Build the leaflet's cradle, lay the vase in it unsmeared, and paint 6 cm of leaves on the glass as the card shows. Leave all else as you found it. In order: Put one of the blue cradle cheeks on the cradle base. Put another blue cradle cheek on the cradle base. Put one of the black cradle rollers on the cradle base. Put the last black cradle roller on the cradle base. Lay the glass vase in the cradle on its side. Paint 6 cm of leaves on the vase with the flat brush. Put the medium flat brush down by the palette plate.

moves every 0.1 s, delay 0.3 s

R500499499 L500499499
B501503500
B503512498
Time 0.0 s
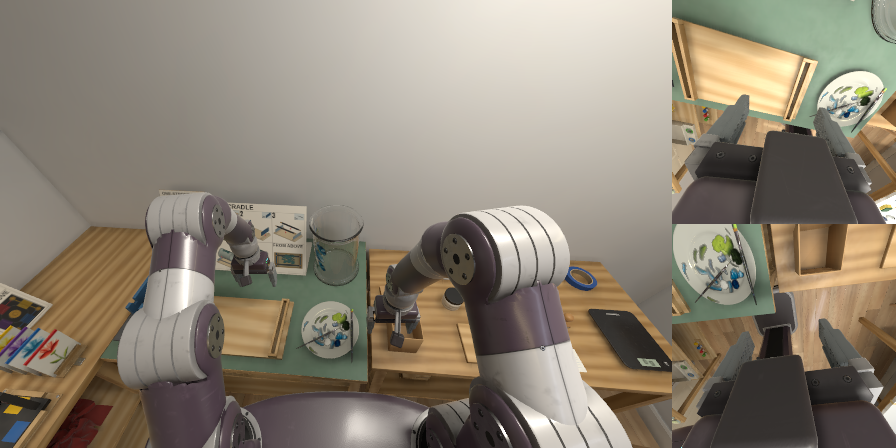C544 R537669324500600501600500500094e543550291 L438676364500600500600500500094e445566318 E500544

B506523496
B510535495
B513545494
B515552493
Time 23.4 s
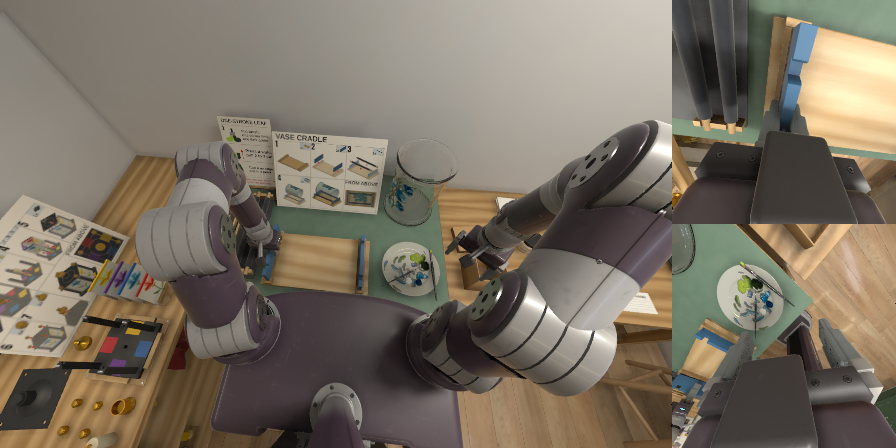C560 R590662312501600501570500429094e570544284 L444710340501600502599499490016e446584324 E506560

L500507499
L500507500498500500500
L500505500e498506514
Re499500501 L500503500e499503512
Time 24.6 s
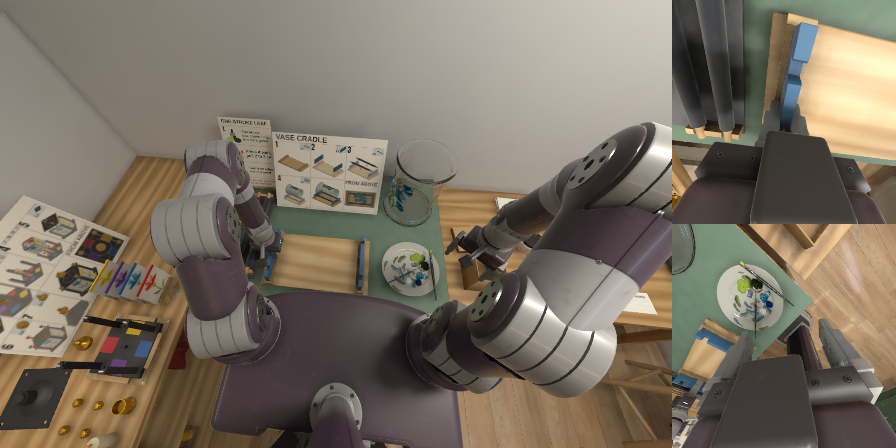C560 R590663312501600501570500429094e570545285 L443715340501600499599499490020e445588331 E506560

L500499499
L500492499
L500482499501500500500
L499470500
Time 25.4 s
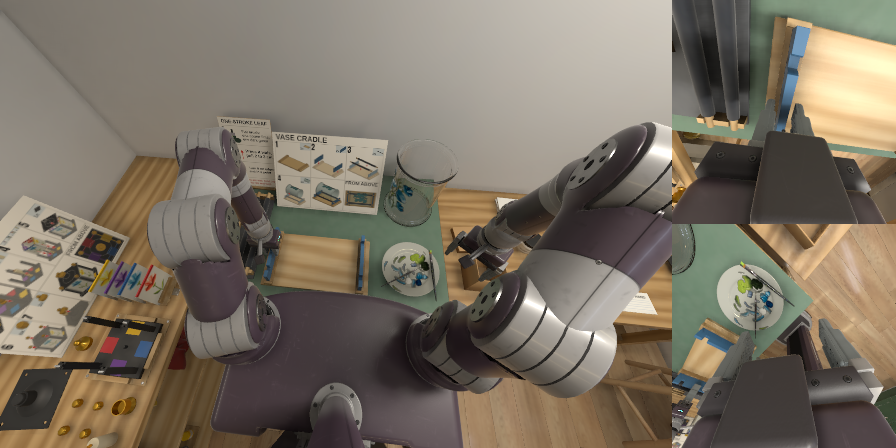C560 R590663312501600501570500429094e570545284 L443706340500600500599500490026e445582331 E506560

L475494533500500500504
L472499536500501501500
L474503534
L480512528
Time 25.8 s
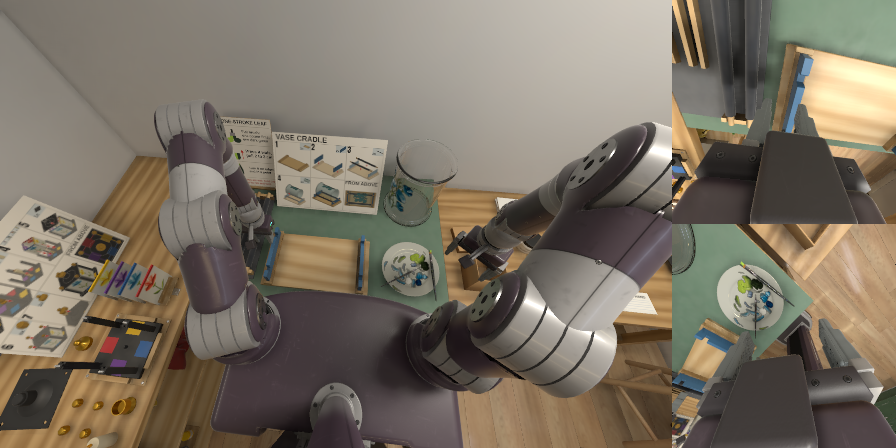C560 R590663312501600501570500429094e570545284 L437698349501600500599499490039e441572335 E506560

L486522520
L491524512
L494519507
L497511503
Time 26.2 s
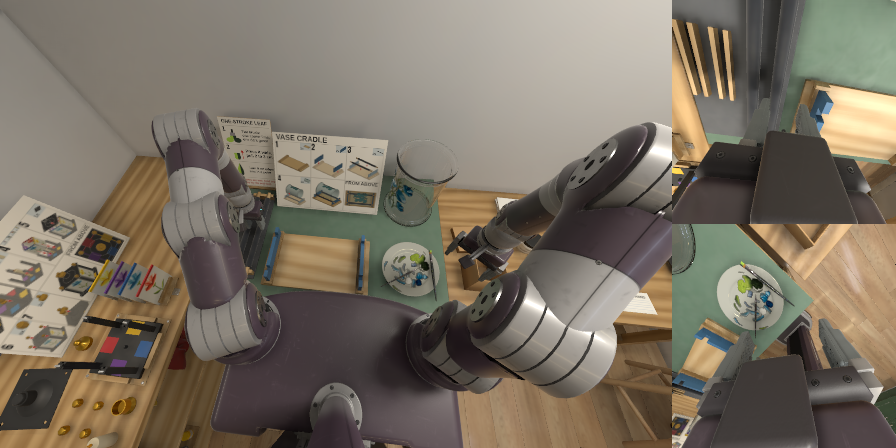C560 R590663312501600501570500429094e570545284 L427703363501600500599499489039e435581338 E506560

hold
hold
hold
L501500499
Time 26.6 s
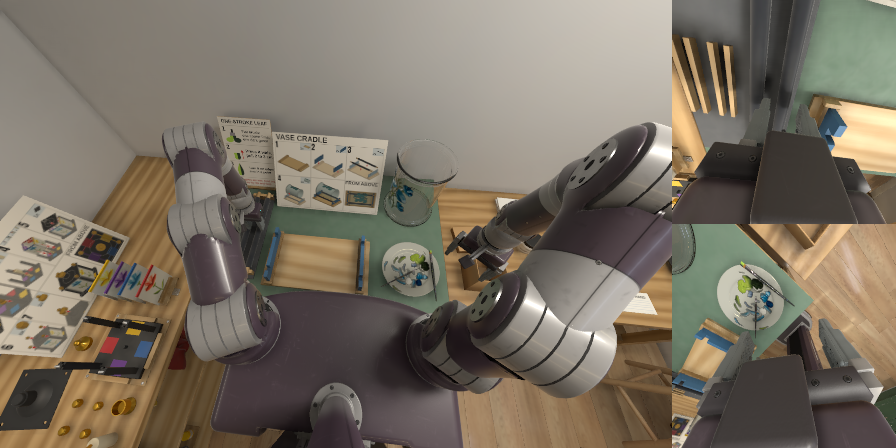C560 R590663312501600501570500429094e570545284 L425709365500600500599500489039e434587340 E506560

L501505499
L500511499
L500516500
L500519499
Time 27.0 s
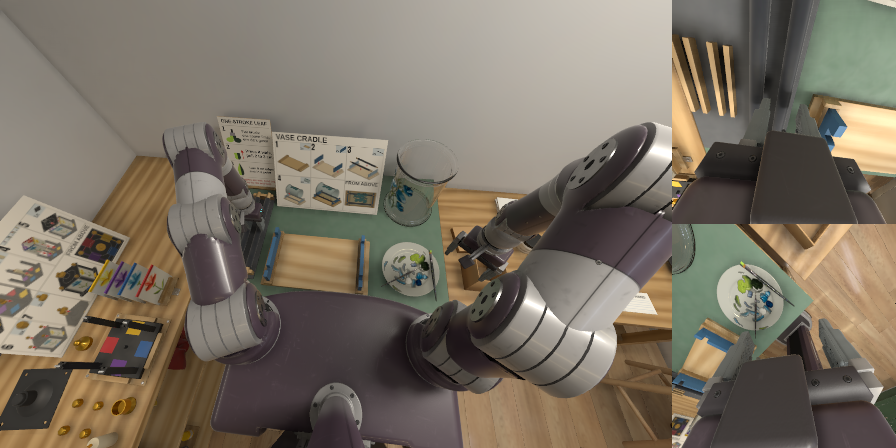C560 R590663312501600501570500429094e570545284 L425710365500600500599500489039e434588340 E506560

L500519499
L500517499
L500511499
L500506499
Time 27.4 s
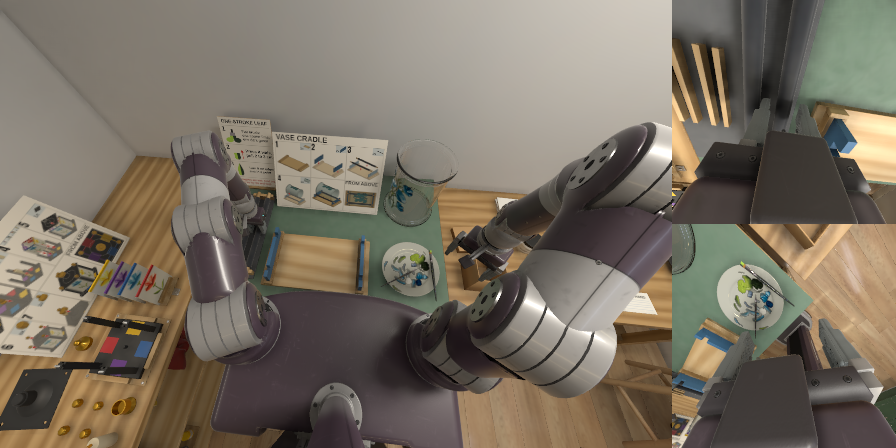C560 R590663312501600501570500429094e570545284 L425718365500600500599500489039e433595342 E506560

L500503499
hold
hold
L501499500500500500461
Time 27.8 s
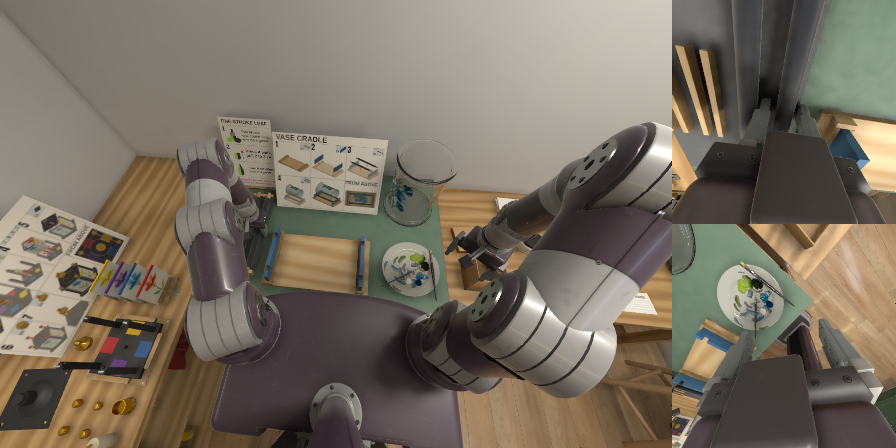C560 R590663312501600501570500429094e570545284 L425721365500600500599500489039e433599342 E506560

hold
L500499499
hold
hold
